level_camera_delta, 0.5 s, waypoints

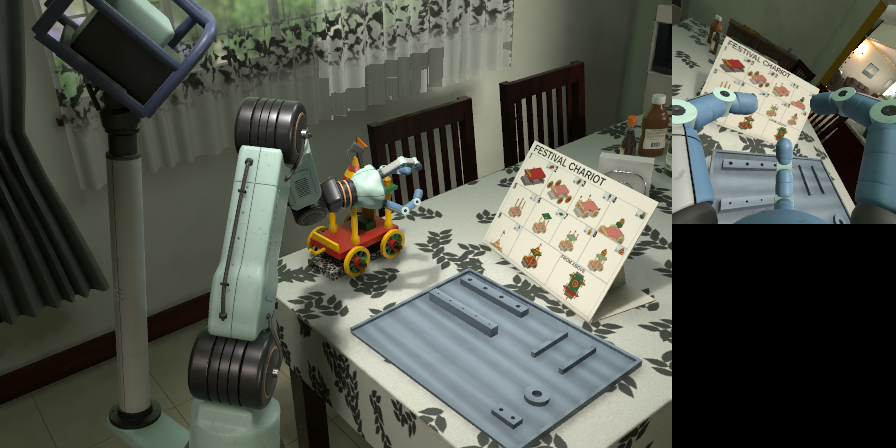R 135 631 1387, 94 -3 34, 34 0 -94, 53, tips 0 -35 136, 30 18 136, -30 18 136. Base. Camera 961, -3 47 88, 100 6 0

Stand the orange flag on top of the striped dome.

R581502427500518499500t500500501i500500500m500500500 B500500500
